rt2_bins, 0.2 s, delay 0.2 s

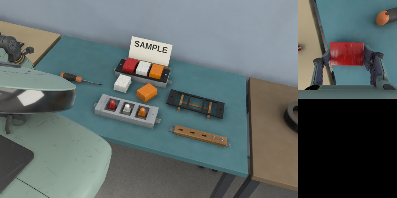R 609 486 28, 34 -1 -94, -2 -100 0, 82. Base. Camera -64 -344 894, 67 25 -70, 43 -90 10

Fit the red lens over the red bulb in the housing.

0 128 128 128 128 128 128 95 128 128 128
